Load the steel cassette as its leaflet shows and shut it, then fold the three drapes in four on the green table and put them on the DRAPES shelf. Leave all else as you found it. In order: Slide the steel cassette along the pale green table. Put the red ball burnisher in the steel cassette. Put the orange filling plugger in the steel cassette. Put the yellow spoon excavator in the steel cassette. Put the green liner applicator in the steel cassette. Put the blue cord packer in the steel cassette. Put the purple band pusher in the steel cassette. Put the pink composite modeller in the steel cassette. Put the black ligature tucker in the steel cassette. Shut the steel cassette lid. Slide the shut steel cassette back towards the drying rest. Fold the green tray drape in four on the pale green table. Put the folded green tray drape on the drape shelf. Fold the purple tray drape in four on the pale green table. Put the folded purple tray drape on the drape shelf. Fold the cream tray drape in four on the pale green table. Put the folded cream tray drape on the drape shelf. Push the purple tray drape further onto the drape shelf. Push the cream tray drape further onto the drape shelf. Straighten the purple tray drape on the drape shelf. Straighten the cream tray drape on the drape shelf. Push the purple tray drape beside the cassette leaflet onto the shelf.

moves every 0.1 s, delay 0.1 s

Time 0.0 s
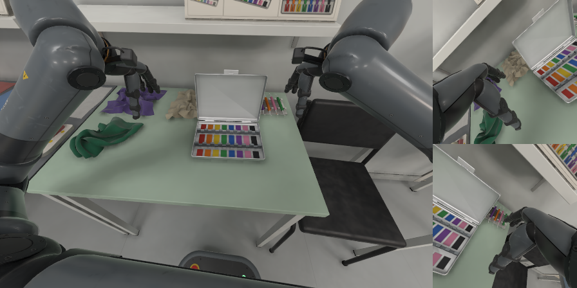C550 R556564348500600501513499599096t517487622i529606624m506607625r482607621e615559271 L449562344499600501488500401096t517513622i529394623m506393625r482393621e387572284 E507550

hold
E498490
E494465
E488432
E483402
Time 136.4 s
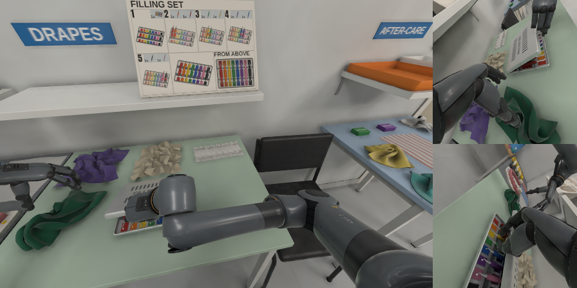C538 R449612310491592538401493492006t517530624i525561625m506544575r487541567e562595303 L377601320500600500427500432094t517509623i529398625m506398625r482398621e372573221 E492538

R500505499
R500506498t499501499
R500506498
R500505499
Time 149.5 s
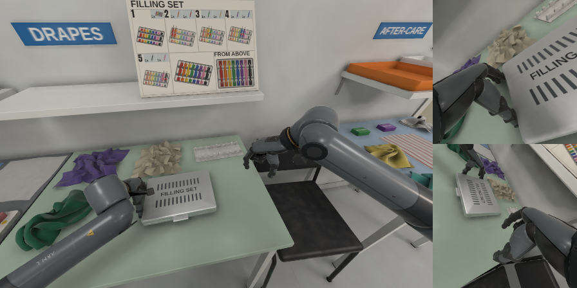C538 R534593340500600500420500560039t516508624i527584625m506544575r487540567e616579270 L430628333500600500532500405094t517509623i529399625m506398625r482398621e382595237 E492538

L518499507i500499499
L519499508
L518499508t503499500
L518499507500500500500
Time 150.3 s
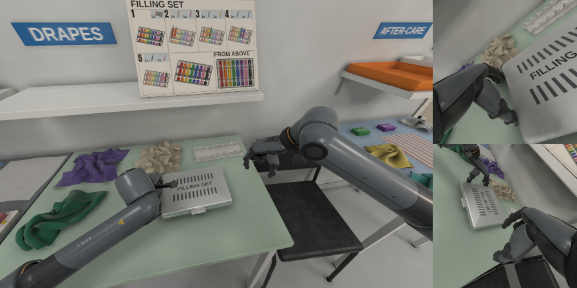C538 R534593340500600500420500560039t516508624i527584625m506544575r487540567e616579270 L444628339500600500532500405093t518507623i529398624m506398625r482398621e390600250 E492538

L513499505
L510499504
L508500503
Li500500501
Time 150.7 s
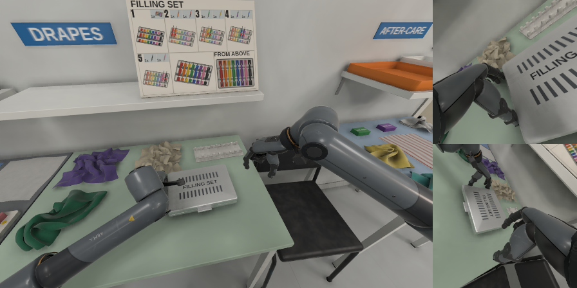C538 R534593340500600500420500560039t516508624i527584625m506544575r487540567e616579270 L448628341500600500532500405094t518508623i529398624m506398625r482398621e394602254 E492538

Lt501501500
hold
Li500502501
L501498500e498497502
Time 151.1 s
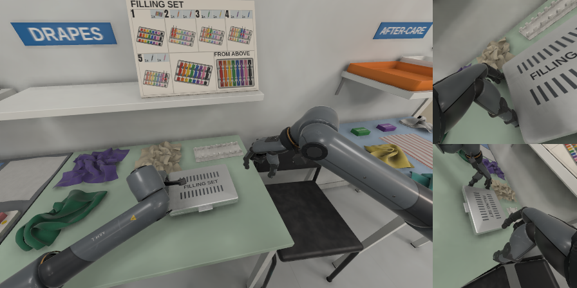C538 R534593339500600500420500560039t516508624i527584625m506544575r487540567e616579270 L449628341500600500532500405094t517509623i529398625m506398625r482398621e394602255 E492538

L499494500
L496488499t501499500m500501500
L490481498500502500500t501499500
L485477495500504500500t499497501i500502500m500502500r500503500
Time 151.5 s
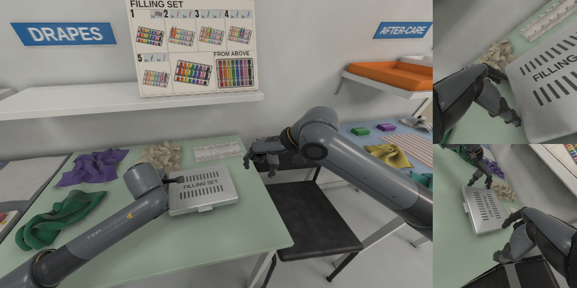C538 R534593339500600500420500560039t516508624i527584625m506544575r487540567e616579270 L447624340500600500531500405093t518508623i529399625m506398625r482398621e393601255 E492538

L479476491500509500500t499496501i500501500m500501500
L475476487500514500500t499491502i500503501m500502500r500505500
L474476485500516500500t499496500i500503500m500504500
L474477484500517500500m500505500r501505500
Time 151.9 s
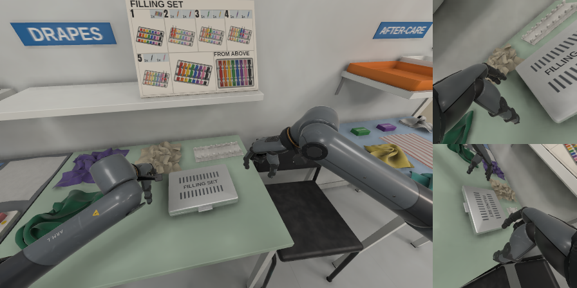C538 R534593339500600500420500560039t516508624i527584625m506544575r487540567e616579270 L438614336500600500516500401085t517502625i528401626m506400625r483402621e385595249 E492538

L474477485500517500500t500500499i500501499m500505500
L474477485500516500500t500499499i500501499m500505500r501506500
L474477485500516500500t500497499i500503499m500505500
L474476485500517500500t500496500i500504500m500505500r500505500
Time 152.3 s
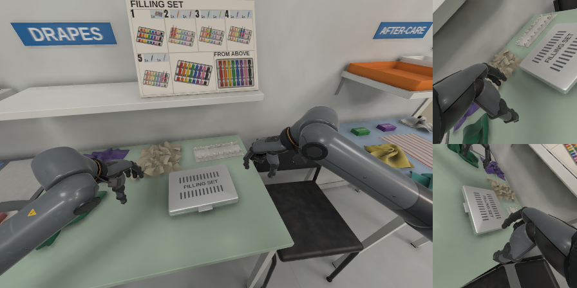C538 R534593339500600500420500560039t516508624i527584625m506544575r487540567e616579270 L427603329500600501490501401079t517501624i528405625m506406625r483408621e377586235 E492538

L475476485499517500500t500495500i500505500m500505500
L475478486499516500500t500494500i499505500m500505500r500504500
L477481488500514500500i500505500m500504500
L481484489500512500500t500496500i500505500m500503500r500503500
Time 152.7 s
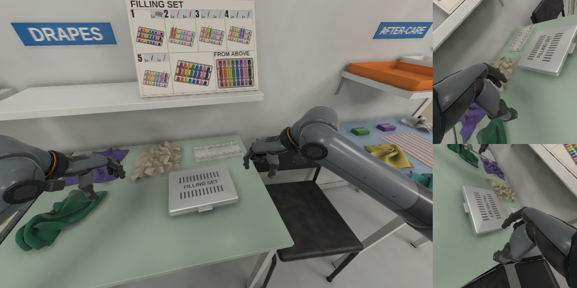C538 R534593340500600500420500560039t516508624i527584625m506544575r487540567e616579270 L416593323500600501465501406066t517495624i527411625m506412625r484413621e375581225 E492538

L486488492499508500500t500497500i500502500
L491491495499506500500t500491500i500505500m500503500
L495495498t500498500i500501500m500501500
Lt500501500
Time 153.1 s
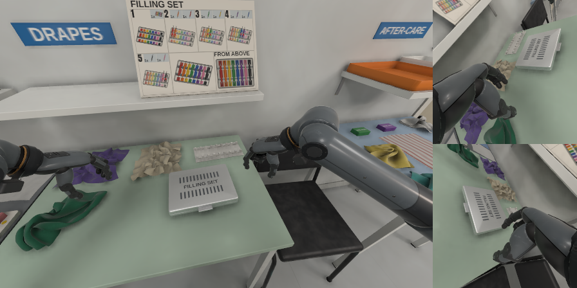C538 R534593339500600500420500560039t516508624i527584625m506544575r487540567e616579270 L411588320500600501454501411056t517488624i527415625m506415625r484415621e375581223 E492538

hold
hold
E502499
E514499
E537498
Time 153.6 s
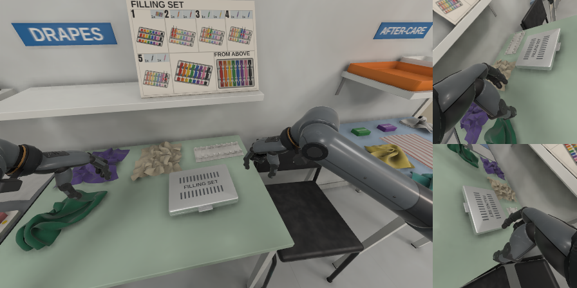C538 R534593339500600500420500561039t516508624i527584625m506544575r487540567e616579269 L411588320500600500454500411059t517491624i527415625m506415625r484415621e375581224 E492538

E568498
E599497
E625496
E645495
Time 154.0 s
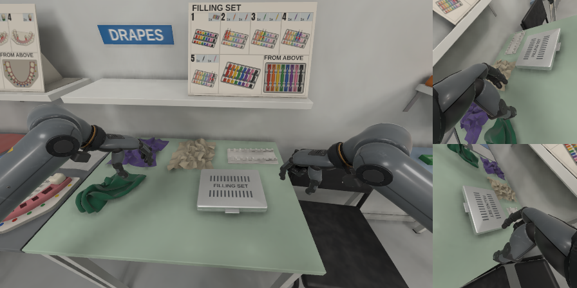C537 R566594323500600500442500582039t516508624i527584625m506544575r487540567e623579232 L443589342500600500429500429059t517491624i527415625m506415625r484415621e379582261 E510537

E657495
E659495
E654495
E638495
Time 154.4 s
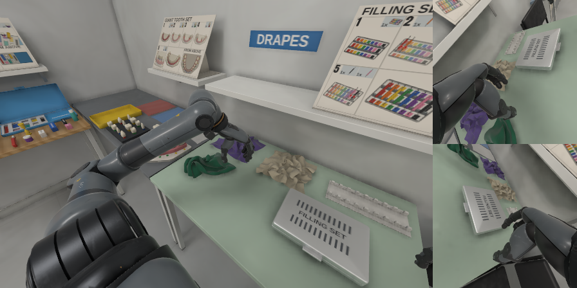C536 R611594260500600500506500600039t516508624i527584625m506544575r487540567e598579153 L526589352500600500401500489059t517491624i527415625m506415625r484415621e426582328 E548536

E616496
E587497
E554498
hold
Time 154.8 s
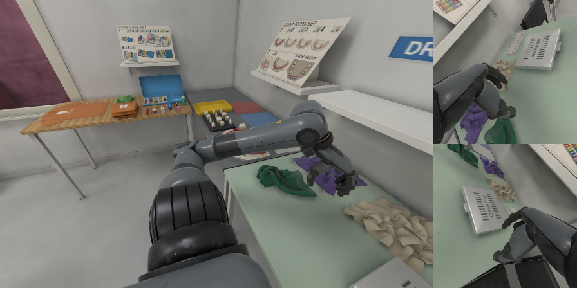C535 R612595203500600500552500585039t516508624i527584625m506544575r487540567e551580115 L581589324500600500407500537059t517491624i527415625m506415625r484415621e482582351 E577535

hold
hold
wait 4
B500500502
B500500507
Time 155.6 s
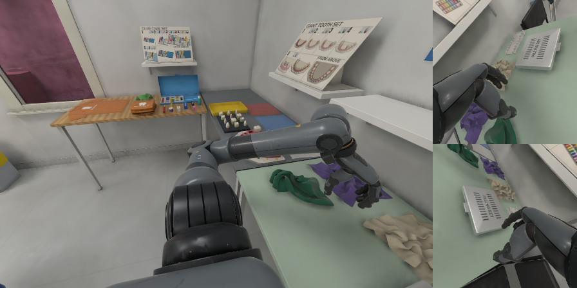C535 R611595196500600500557500582039t516508624i527584625m506544575r487540567e544580112 L587589319500600500410500543059t517491624i527415625m506415625r484415621e489583351 E580535

B500500514
B500500521
L499500501 B500500526
B500500531
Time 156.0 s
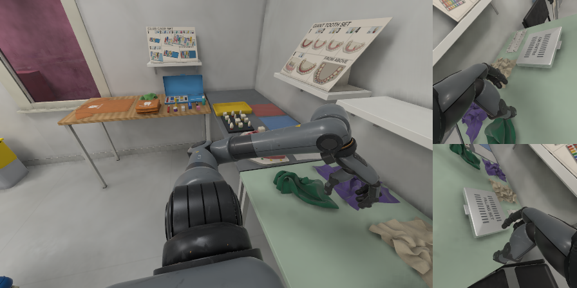C535 R611595196500600500557500582039t516508624i527584625m506544575r487540567e544580112 L587589319500600500410500543059t517491624i527415625m506415625r484415621e489583352 E580535

B500500537
R500500501 B500500542
L499500501 B500500547
B500500552
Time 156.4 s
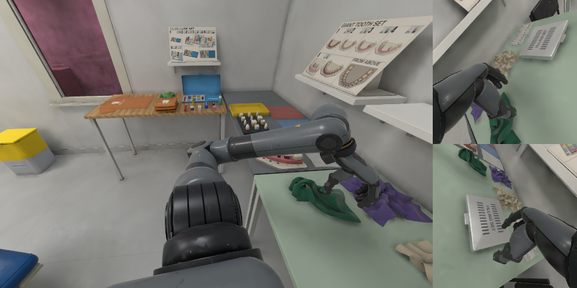C535 R611595197500600500557500582039t516508624i527584625m506544575r487540567e544580112 L587589319500600500410500543059t517491624i527415625m506415625r484415621e489583351 E580535

B500500556
B500500560
B500500564
B500500569
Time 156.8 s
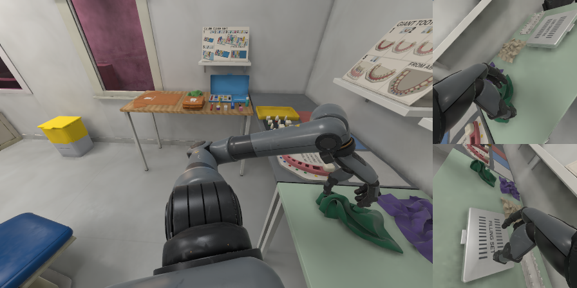C535 R611595197500600500557500582039t516508624i527584625m506544575r487540567e544580112 L587589319500600500410500543059t517491624i527415625m506415625r484415621e488583351 E580535

R500499501 B500500573
B500500576
B500500578
B500500581
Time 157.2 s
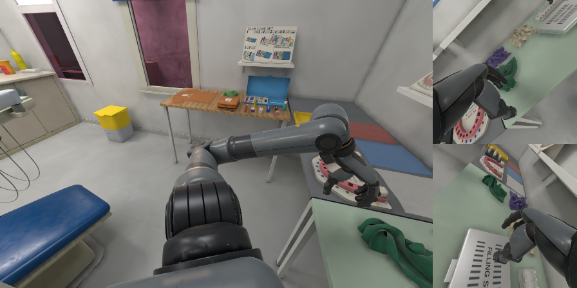C535 R611594197500600500557500582039t516508624i527584625m506544575r487540567e544580112 L587589319500600500410500543059t517491624i527415625m506415625r484415621e488583351 E580535

B500500582
B500500585
L499500501 B500500585
B500500587
